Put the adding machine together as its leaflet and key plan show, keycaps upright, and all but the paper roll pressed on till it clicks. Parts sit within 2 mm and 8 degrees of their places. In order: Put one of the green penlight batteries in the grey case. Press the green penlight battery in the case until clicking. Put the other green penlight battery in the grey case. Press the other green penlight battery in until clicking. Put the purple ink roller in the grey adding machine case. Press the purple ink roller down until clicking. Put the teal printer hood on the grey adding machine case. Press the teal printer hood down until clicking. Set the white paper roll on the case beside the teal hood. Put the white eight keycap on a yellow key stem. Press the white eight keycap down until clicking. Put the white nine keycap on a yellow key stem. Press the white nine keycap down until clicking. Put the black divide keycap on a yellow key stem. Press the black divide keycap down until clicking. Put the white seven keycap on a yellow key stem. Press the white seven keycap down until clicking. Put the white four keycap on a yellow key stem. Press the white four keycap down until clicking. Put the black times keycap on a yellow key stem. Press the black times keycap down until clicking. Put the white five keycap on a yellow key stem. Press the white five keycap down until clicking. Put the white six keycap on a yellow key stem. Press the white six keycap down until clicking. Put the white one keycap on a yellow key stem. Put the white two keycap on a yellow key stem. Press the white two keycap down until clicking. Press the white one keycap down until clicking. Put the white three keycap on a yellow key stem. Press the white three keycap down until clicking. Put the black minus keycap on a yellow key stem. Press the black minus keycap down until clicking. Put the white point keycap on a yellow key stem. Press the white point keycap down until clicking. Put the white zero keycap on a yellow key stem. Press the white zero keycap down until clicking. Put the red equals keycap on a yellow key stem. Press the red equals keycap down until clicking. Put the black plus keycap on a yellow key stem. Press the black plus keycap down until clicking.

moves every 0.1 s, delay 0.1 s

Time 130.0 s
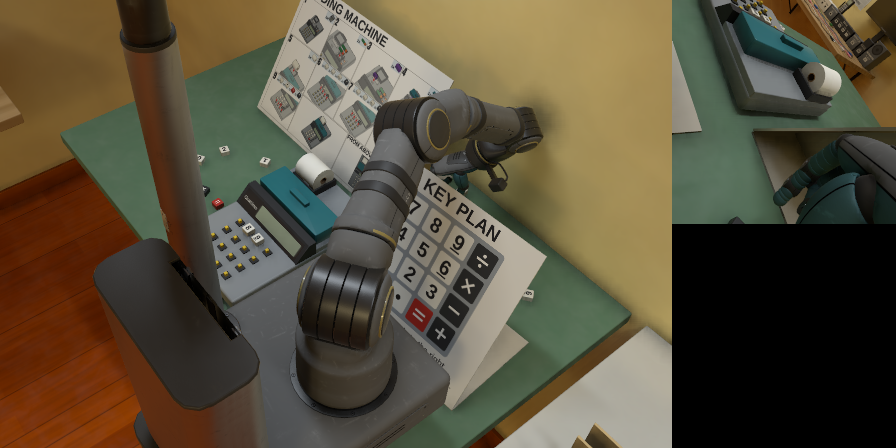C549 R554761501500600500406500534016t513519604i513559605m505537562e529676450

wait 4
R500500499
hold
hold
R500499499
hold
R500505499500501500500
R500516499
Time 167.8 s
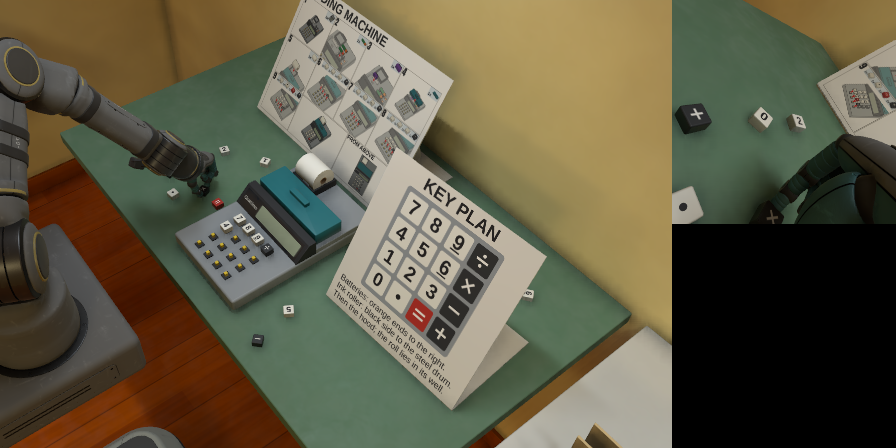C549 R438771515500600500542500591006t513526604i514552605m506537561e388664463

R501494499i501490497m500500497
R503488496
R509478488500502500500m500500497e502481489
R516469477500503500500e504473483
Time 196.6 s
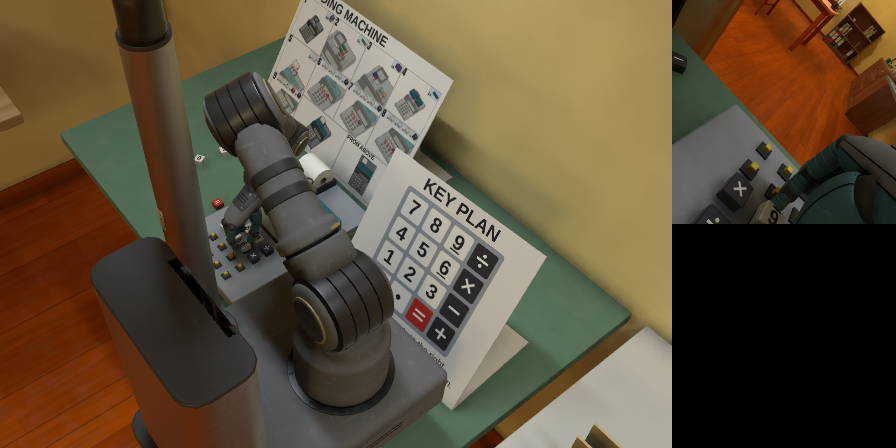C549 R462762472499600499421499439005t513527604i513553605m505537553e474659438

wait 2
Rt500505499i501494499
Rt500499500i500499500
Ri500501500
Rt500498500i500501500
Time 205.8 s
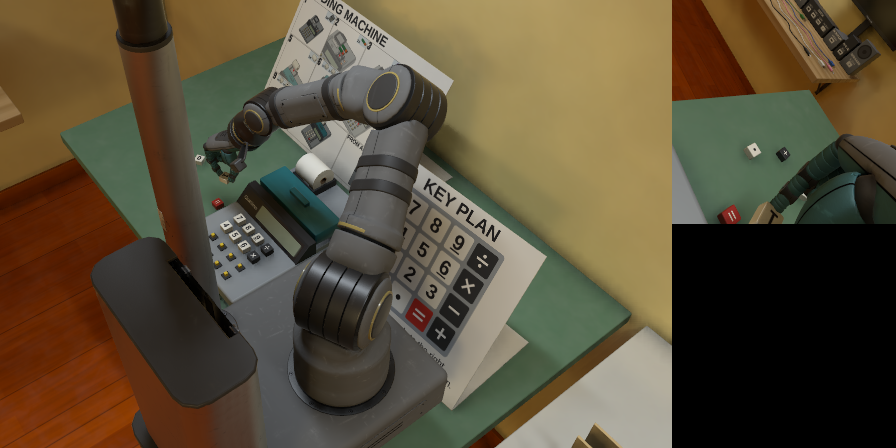C549 R451749499502600500412501547006t513525604i513551605m506537553e528663445

R494515465499447501500
R495517471499448501500e498556514
R496517477499451501500
R497515481498456501500
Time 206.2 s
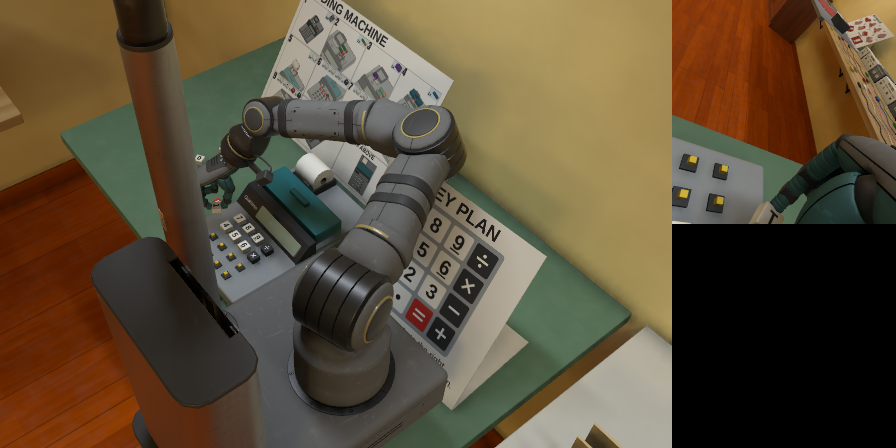C549 R449754485501600501401501484006t513525604i513551605m506537553e535683449

R498511487499467500500
R498507491499477500500
R500503495500488500500
R500501498
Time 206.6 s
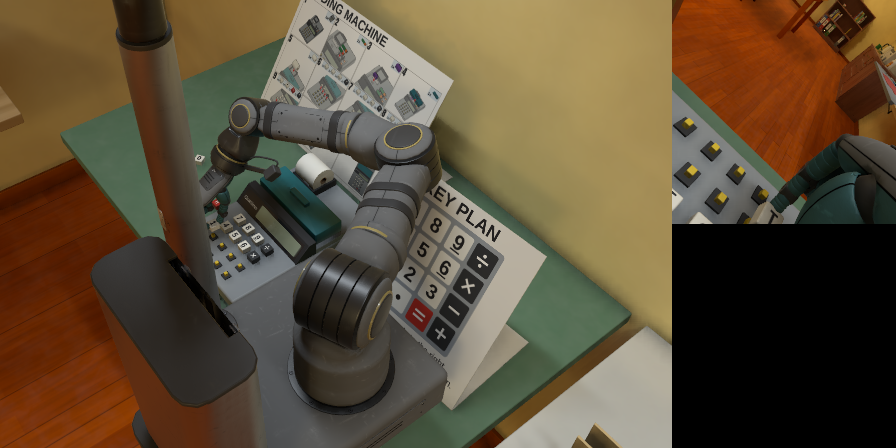C549 R447758480500600500419500442006t513525604i513551605m506537553e528692453

hold
hold
hold
R500503499500502499500
R499507499501502499500
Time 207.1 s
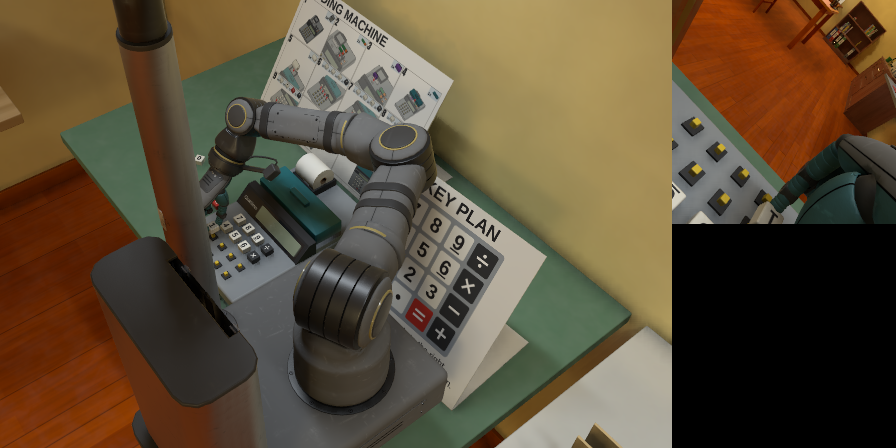C549 R447759480500600500421500438006t513525604i513551605m506537553e527693453

R499509499501502499500
R500508500
R501505500
R501503500
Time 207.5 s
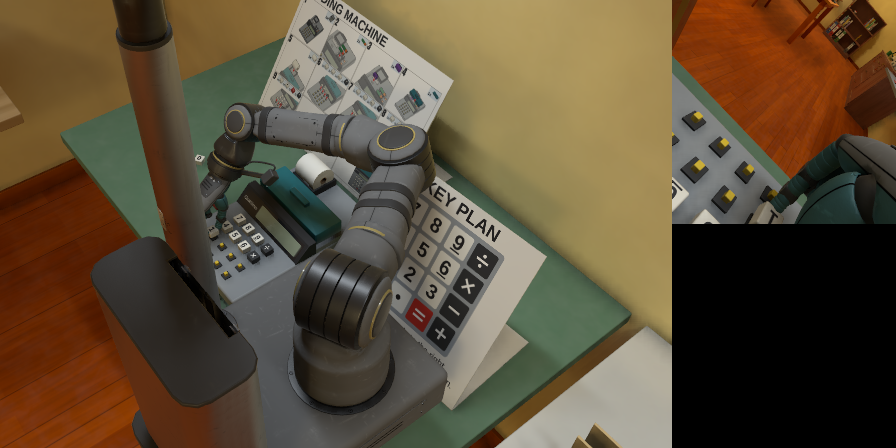C549 R447762480501600501420501440006t513525604i513551605m506537553e527693453

hold
hold
hold
hold
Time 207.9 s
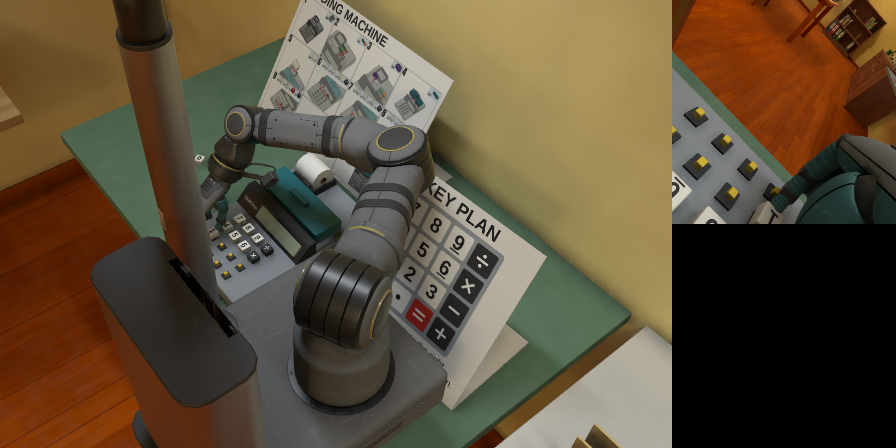C549 R447762480501600501420501440006t513525604i513551605m506537553e527694453

Rt501505499i501495499
Rt500499500i500499500
Ri500501500
Rt500498500i500501500
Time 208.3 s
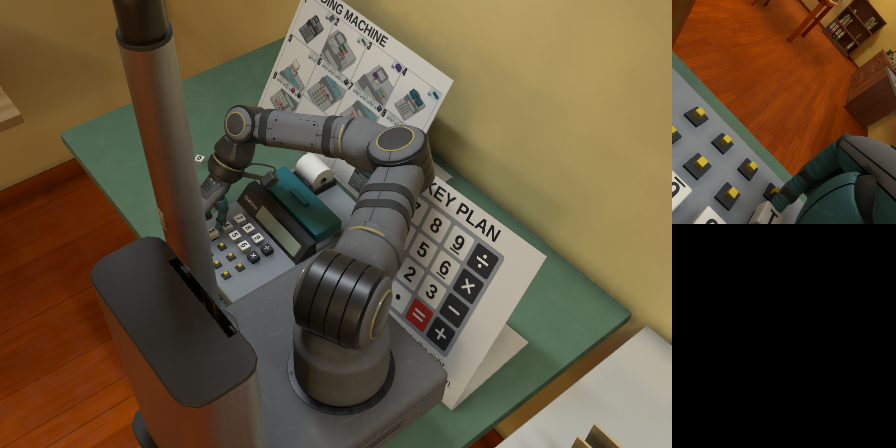C549 R447762480501600501420501440007t513525604i513552605m506537553e527694453

Rt500497500i500502499
hold
Rt500496500
Ri500501500
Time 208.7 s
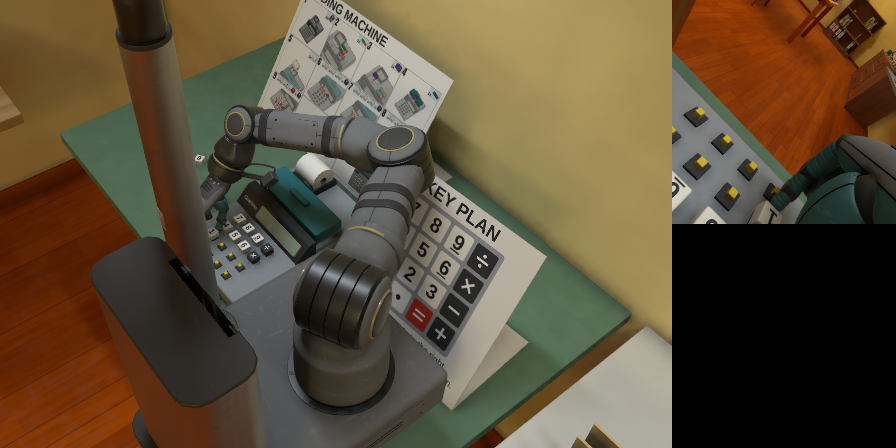C549 R447762480501600501420501440008t513525604i513554605m506537553e527694453

Rt500495501
hold
R502495500t500494501
R502489500t500494501
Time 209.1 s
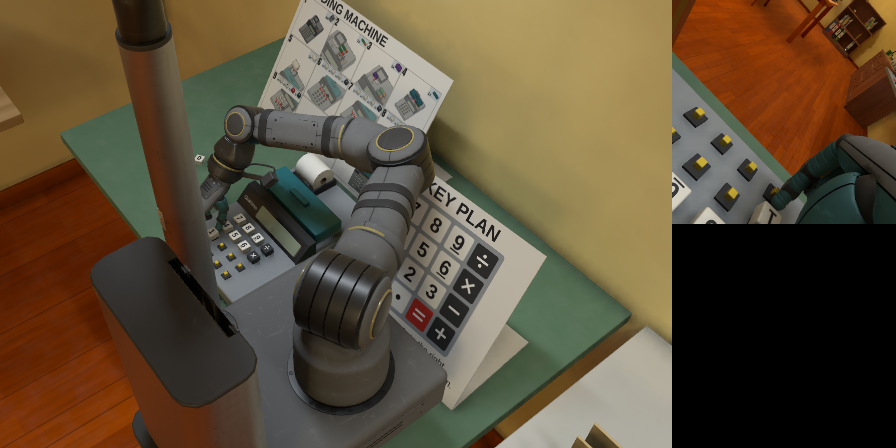C549 R446762480501600501420501440009t513524604i513555605m506537553e527694453

R502486500500500501500t500494501
R500488499
R500494499499500501500t500505501i500498501m500499509
R500498499t500506500
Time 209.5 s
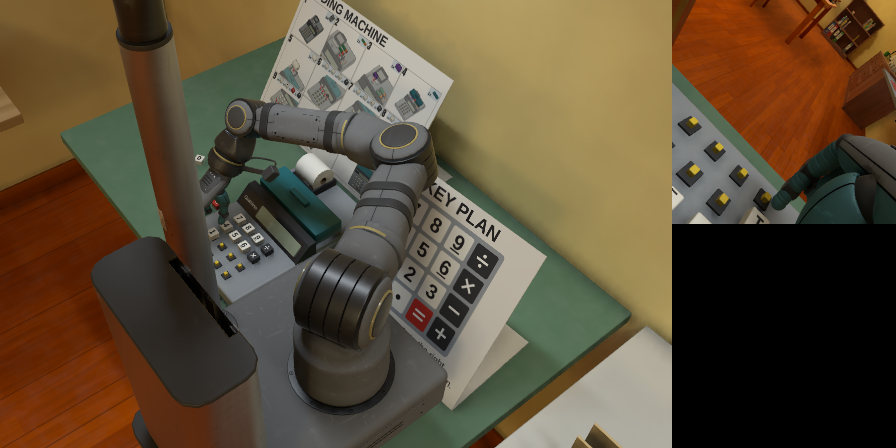C549 R447758480500600501420501440015t513519605i513555605m506537553e528692453

R500501499t500507500i500497501
R500502499t500507499i500495500
Rt500506500i501494500
R501502500t500505500i501494500
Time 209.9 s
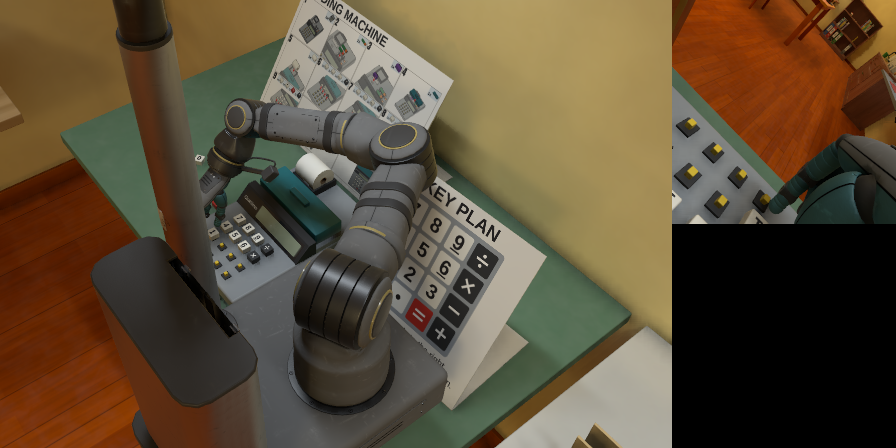C549 R446759479500600500420500440004t513527605i513551606m506536562e527692453

R501503500t500504500i501494500
R501504500t500505500i501494500
R501507499t500505500
R501511499t500505500
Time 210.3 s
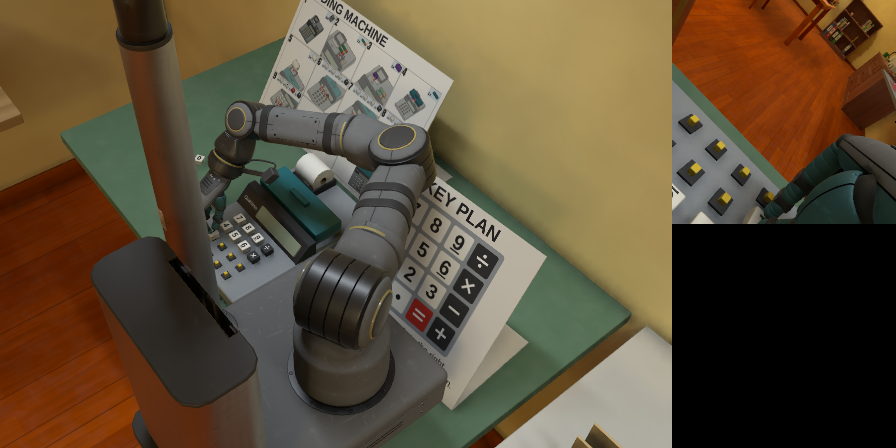C549 R447760480500600500420500440000t513532605i514545606m506536562e527693453

R501512499t500503499i500496499
Rt501507497i501493497m500500499
Rt501511496i502489496m500500497
Rt501513495i502487495
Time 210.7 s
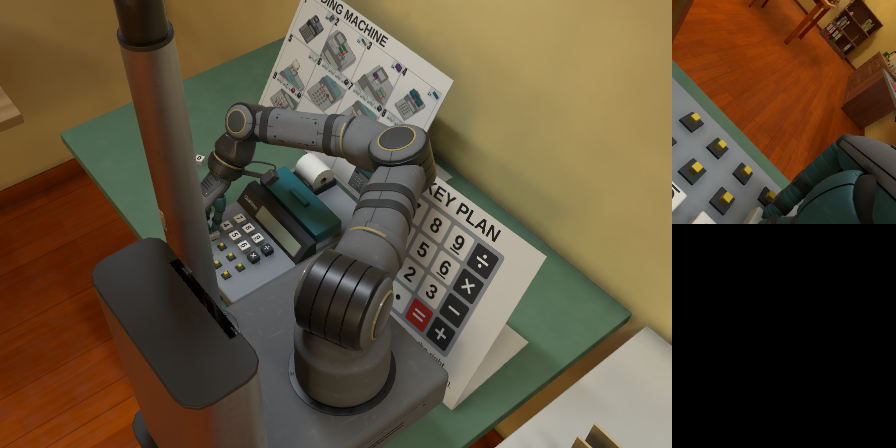C549 R446761479500600500420500441000t513531605i514543606m506536562e527693453

Rm500500497
Rt500512496m500500497
R502506499t500510497i500490496m500500498
R502496500500501500500t500501499i499499499m500500501e503502499
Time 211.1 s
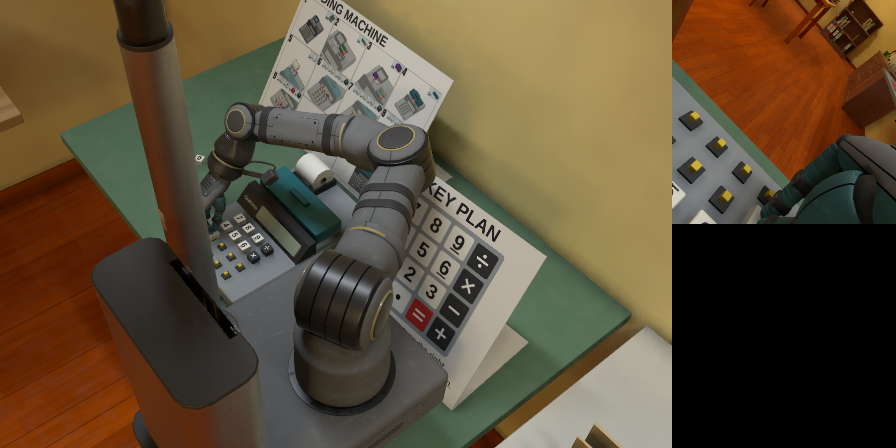C549 R446761480500600500420500441000t513531605i516542605m506536558e527693454

R501486508500508500500t500492500i498514501m500500504
R501477521500520500500t500487500i498519501m500500505
R500476534500533501500i497519500
R499482545500542501500i498509499
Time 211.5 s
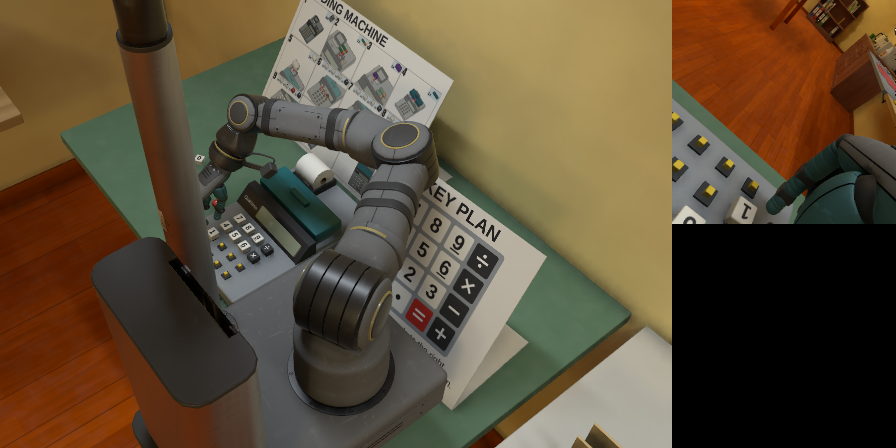C549 R446756484501600500412501453008t513524605i514554606m506536561e528692453

R499489553500547501500
R499495558500549500500
R499500561501550500500e483484504
R499505564501550500500
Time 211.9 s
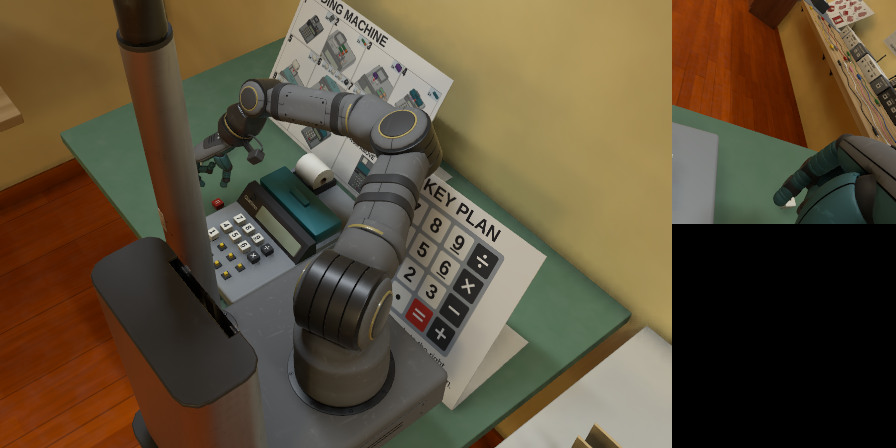C549 R446753503501600499400501509016t513519605i513559605m506536562e528685453

R499509567501550500500
R499513569501550500500
R499514566502548500500
R500514560503544500500
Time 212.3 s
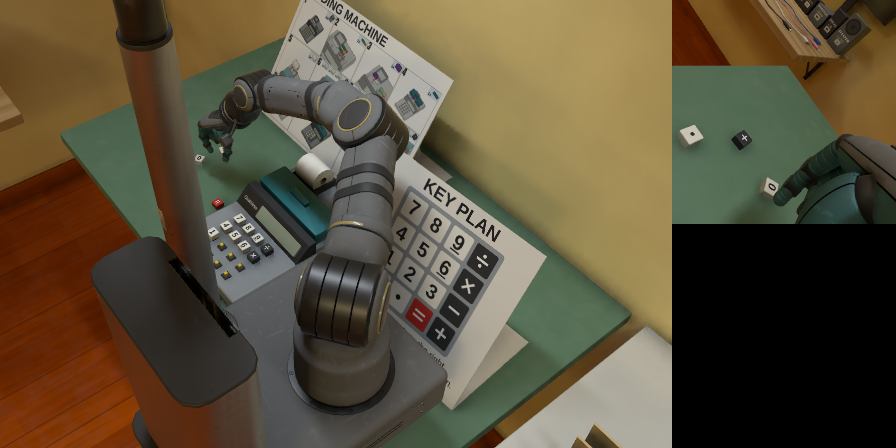C549 R445757527501600498424502565016t513519605i513559605m506536562e515681455

R500510547503536500500
R499507531503526500500
R499503516502516500500
hold
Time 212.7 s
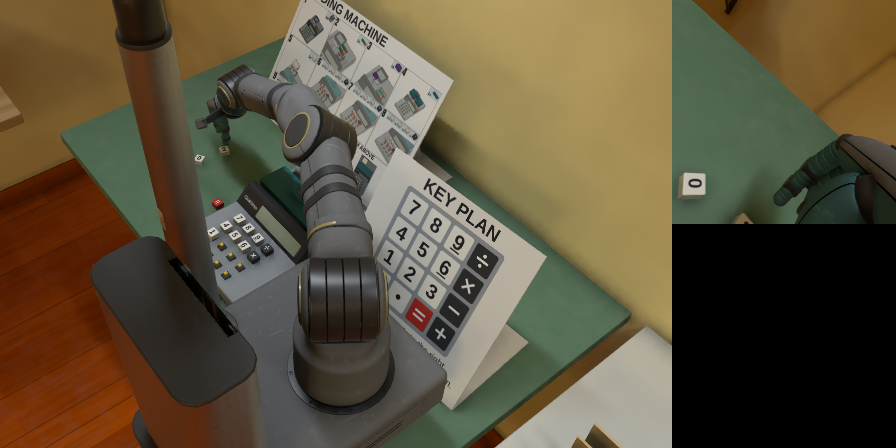C549 R445761543500600499458501591016t513519605i513559605m506536562e497687456

R501500502
hold
hold
hold
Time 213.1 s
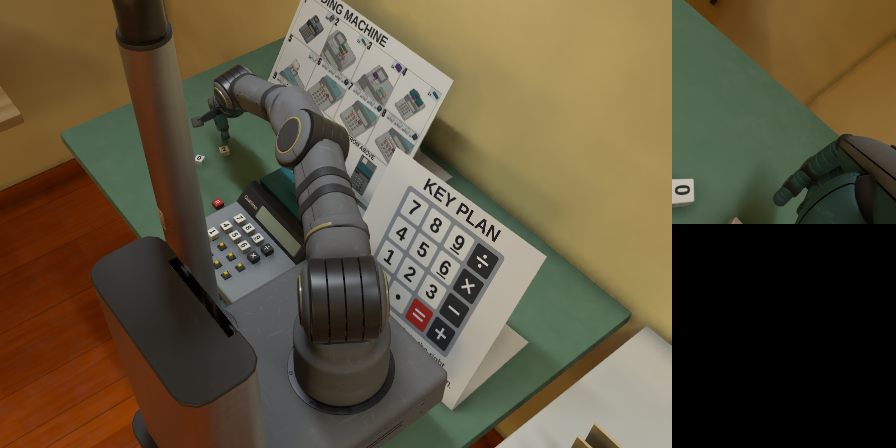C549 R445761544500600500461500592016t513519605i513559605m506536562e494688456

R501511499
R501522498500500499500
R501526499
R501522499
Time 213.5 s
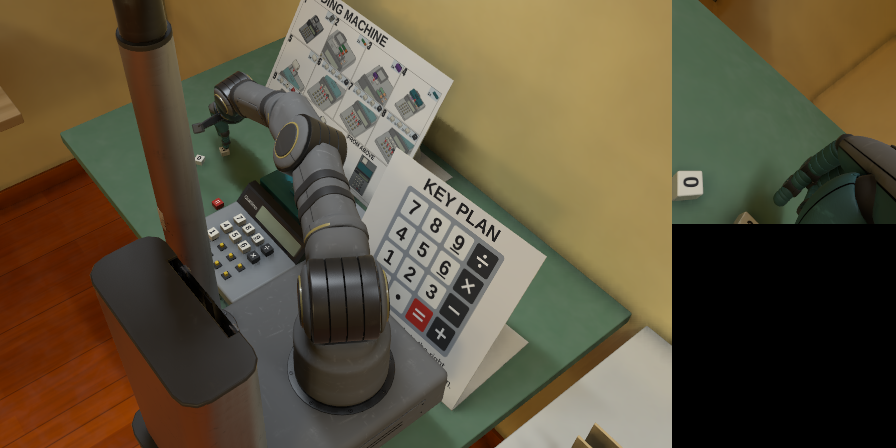C549 R445766544501600500461500592016t513519605i513559605m506536562e493691456

R501514500
R501509499t499504500i500497500
R500504499t499506500i500495500
R501502499t500506500i500495500
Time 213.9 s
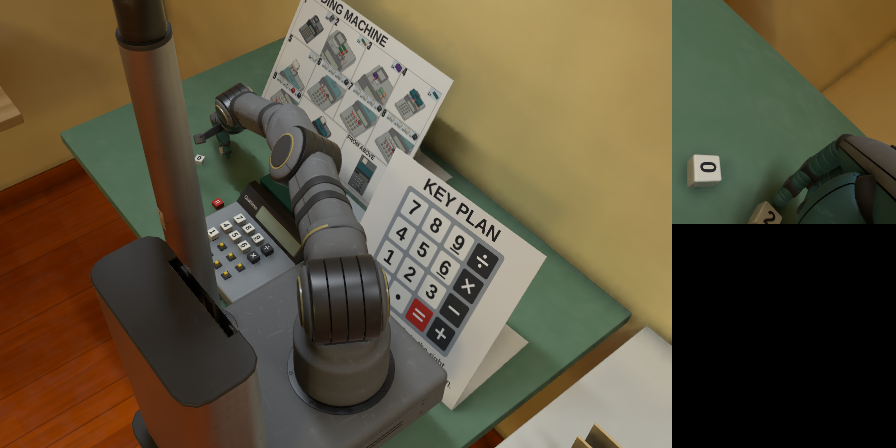C549 R445771544501600500461500592014t513521605i513558605m506536562e492696455

Rt500505500i500495500
Rt500505500i500495500
Rt500505500i501495500
Rt501503499i501496499
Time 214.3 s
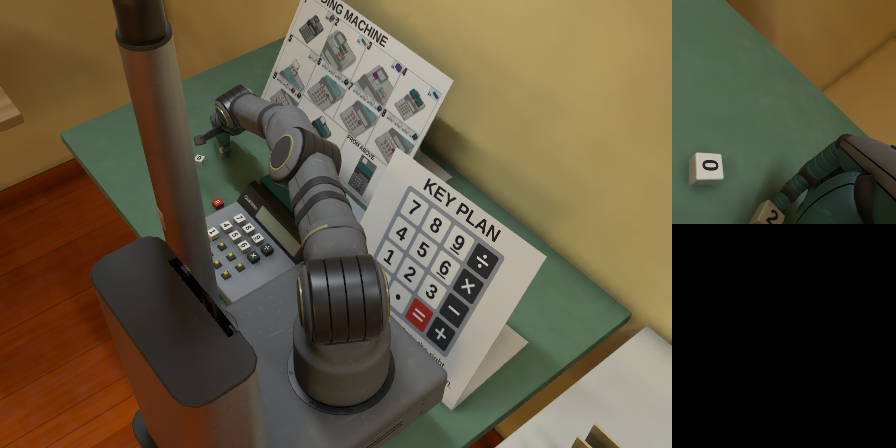C549 R445771544501600500461500592007t513526605i513554606m506536562e491697455

Rt501507497i501492497m500500498
Rt501511496i502489496m500500497
hold
R501498499m500500497
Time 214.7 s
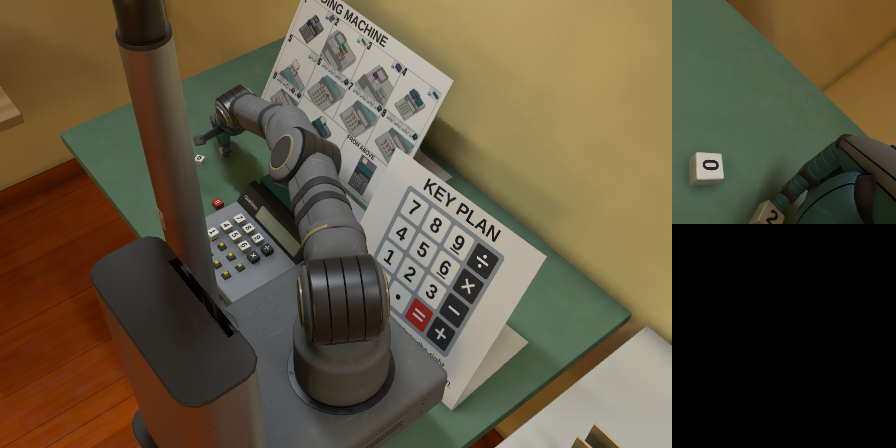C549 R445772544501600500461500592005t513526604i513552605m506537560e492697455

R501492498t501511497i501490497m500500497
R501484496500501500500
R500471485500504500500
R502463472500509500500m500500497e509435494
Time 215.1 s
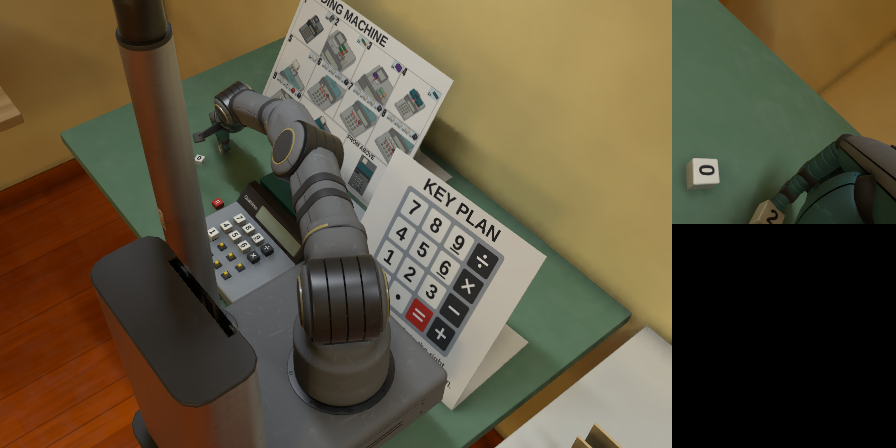C549 R445768543501600500462500592005t513526604i513552605m506537557e492694456

R505463459500514500500e499423483
R507470450499519500500e485427473
R507478443499524500500m500500498e472435464
R508483438499529500500e468446459
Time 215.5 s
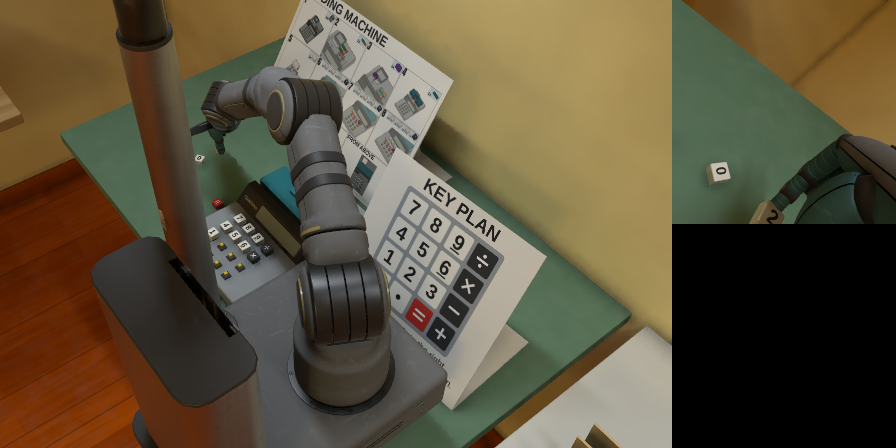C549 R446756528501600500479500598005t513527604i513552605m506537555e492669451

R509488432500534500500e469457457
R509493427500539500500m500501499
R508500425500544499500
R508505425500547499500
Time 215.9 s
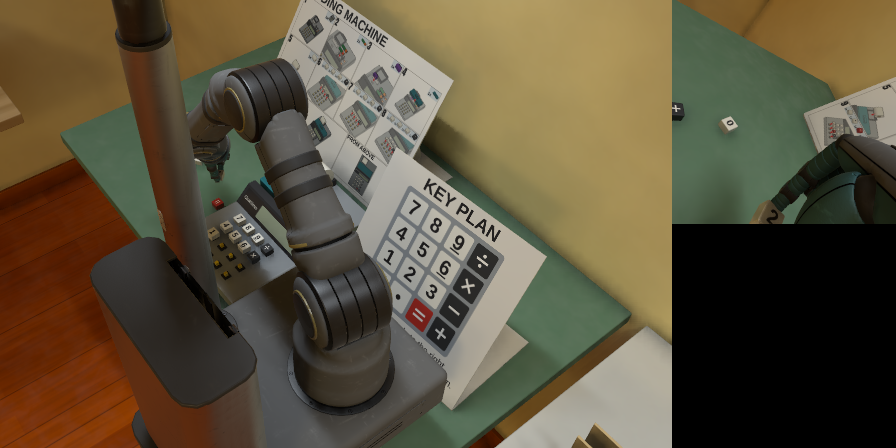C549 R448753504499600500522500598006t513527604i513552605m506537553e481651436

R508510429500546499500
R508513436499542499500
R506513451499532499500
R505510467499522499500
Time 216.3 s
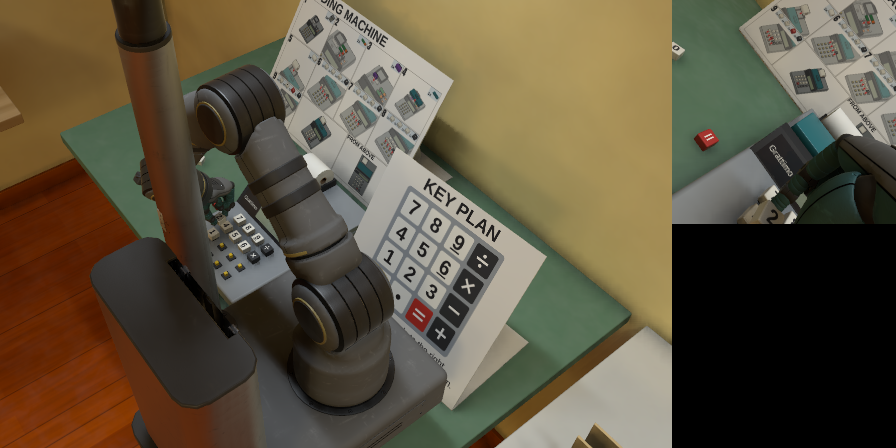C549 R451756480499600501569500572006t513527604i513552605m506538553e474648428

R503506483499511499500
hold
hold
hold
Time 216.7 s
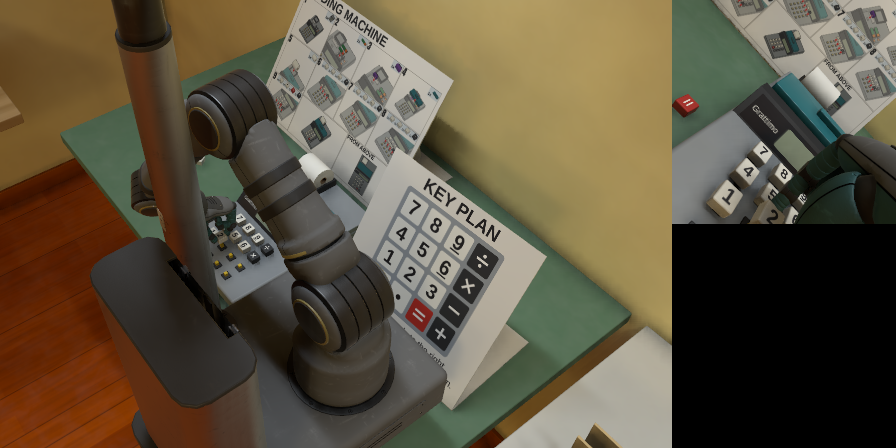C549 R452759474500600500579500562006t513527604i513552605m506538553e472650427

R501503499501501499500
R500507498502501498500
R500509498
R501508499
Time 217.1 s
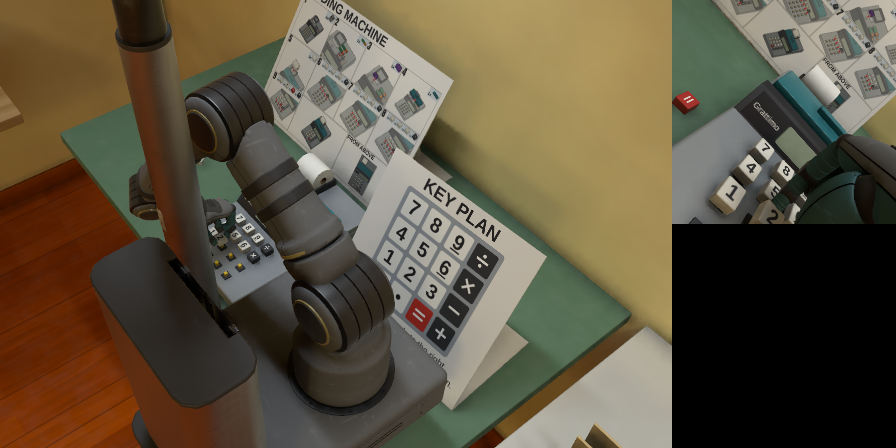C549 R451760473502600501579498561006t513527604i513552605m506538553e471651427

R501505500
R501503500500500500500
R501502500
hold
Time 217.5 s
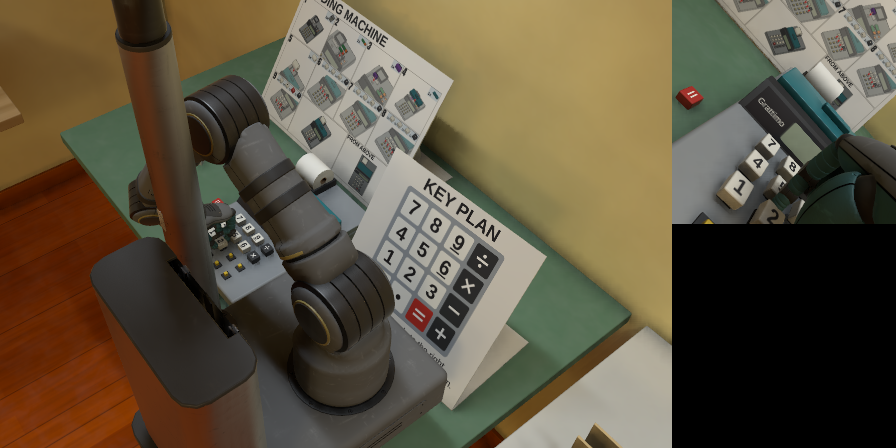C549 R451762473503600502579497561006t513527604i513552605m506538553e469652428

hold
hold
Rt501508498i501492498
Rt500503499i500497499
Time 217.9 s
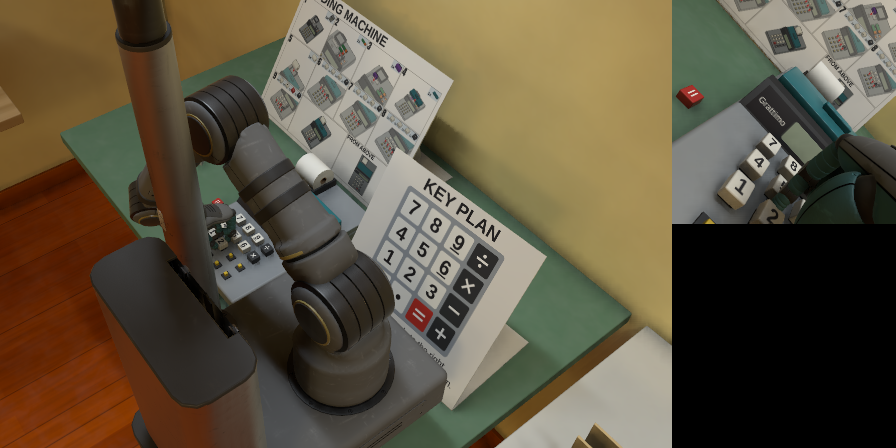C549 R452763473503600502579497561006t513527604i513553605m506538553e469653428

Rt500499500i500501500
Rt500498500i500501500
Rt500498500i500501500
Rt500497500i500502500
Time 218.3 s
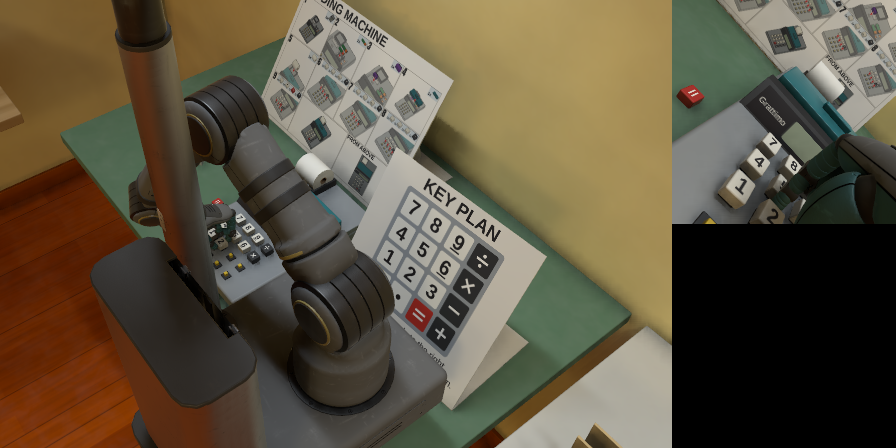C549 R451763473503600501579497561008t513525604i513554606m506538553e469653428

Rt500497500i500503500
hold
Ri500504500
hold
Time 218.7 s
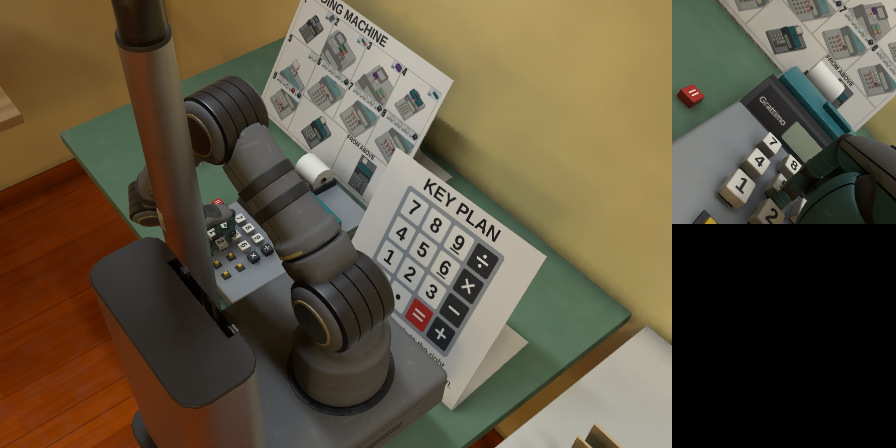C549 R451763473503600501579497561011t513522604i513555605m506538553e469653428

Ri500504500
R502498500
R502497501
R502492501i499505501
